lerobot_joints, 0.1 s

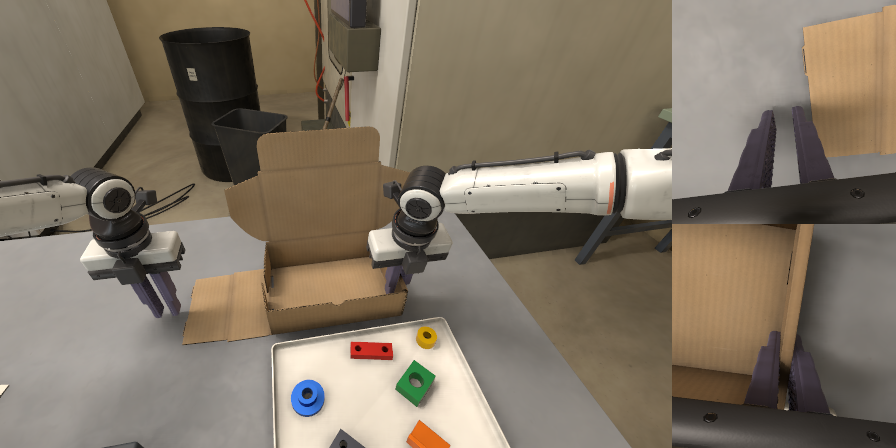R joints 93 36 -113 90 86 -64 55, 534 -200 25, 15 0 -99, 0 -100 0, 9. L joints 96 31 -118 71 103 -68 36, 562 235 31, 1 0 -100, -1 -100 0, 19. Torso joints 356. Base. Head -10 40. Camera 153 -14 535, 76 -13 -64, -17 -98 0
{"right_j1.pos": 93.4, "right_j2.pos": 36.5, "right_j3.pos": -113.2, "right_j4.pos": 89.9, "right_j5.pos": 85.7, "right_j6.pos": -63.7, "right_j7.pos": 55.5, "right_grip.pos": 7, "left_j1.pos": 95.5, "left_j2.pos": 30.9, "left_j3.pos": -118.0, "left_j4.pos": 71.2, "left_j5.pos": 103.2, "left_j6.pos": -67.8, "left_j7.pos": 36.3, "left_grip.pos": 15, "t1.pos": 355.8, "forward.pos": 0.0, "left.pos": 0.0, "turn_left.pos": 0.0, "pan.pos": -10.0, "tilt.pos": 39.9}

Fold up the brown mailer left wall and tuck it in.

{"right_j1.pos": 92.7, "right_j2.pos": 36.4, "right_j3.pos": -113.5, "right_j4.pos": 89.5, "right_j5.pos": 85.7, "right_j6.pos": -63.2, "right_j7.pos": 55.1, "right_grip.pos": 3, "left_j1.pos": 94.1, "left_j2.pos": 31.7, "left_j3.pos": -118.2, "left_j4.pos": 71.4, "left_j5.pos": 102.3, "left_j6.pos": -66.5, "left_j7.pos": 36.0, "left_grip.pos": 37, "t1.pos": 355.3, "forward.pos": 0.0, "left.pos": 0.0, "turn_left.pos": 0.0, "pan.pos": -9.9, "tilt.pos": 39.8}
